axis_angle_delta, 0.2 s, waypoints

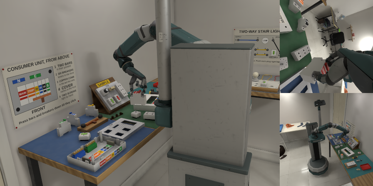R 230 458 169, -50 -12 -85, 21 -98 1, 25, tips 21 19 124, 21 72 125, 6 45 63. Base. Camera -901 -190 586, 83 47 -31, 47 -88 -6

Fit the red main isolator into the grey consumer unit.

position: 0.0 0.0 0.1; gripper: 0.9; thumb: 0.2 3.4 -1.1; index: -0.1 -3.2 -1.2; middle: 0.0 0.0 0.0
base: -6.5 0.1 -2.1
